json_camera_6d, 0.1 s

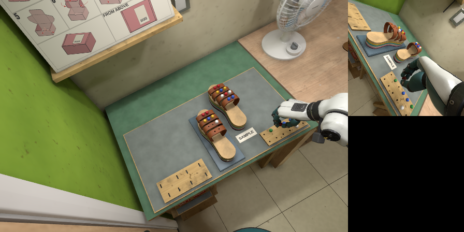R 396 29 797, 12 44 89, -81 -47 34, 5, tips 15 36 124, 24 55 125, 6 56 126, -10 42 59, -22 41 54. Base. Camera 896, -17 -46 -87
{"arm": {"position": [0.396, 0.029, 0.797], "rotation": [-0.569, 0.765, -0.301, -0.813, -0.470, 0.342], "gripper": 0.005, "thumb": [0.015, 0.036, 0.124], "index": [0.024, 0.055, 0.125], "middle": [0.006, 0.056, 0.126], "ring": [-0.010, 0.042, 0.059], "little": [-0.022, 0.041, 0.054]}, "base": [0.000, 0.000, 0.000]}

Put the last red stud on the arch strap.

{"arm": {"position": [0.337, 0.025, 0.791], "rotation": [-0.568, 0.766, -0.302, -0.814, -0.468, 0.344], "gripper": 0.000, "thumb": [0.016, 0.042, 0.122], "index": [0.023, 0.052, 0.124], "middle": [0.006, 0.053, 0.124], "ring": [-0.010, 0.042, 0.060], "little": [-0.021, 0.041, 0.055]}, "base": [0.000, 0.000, 0.000]}
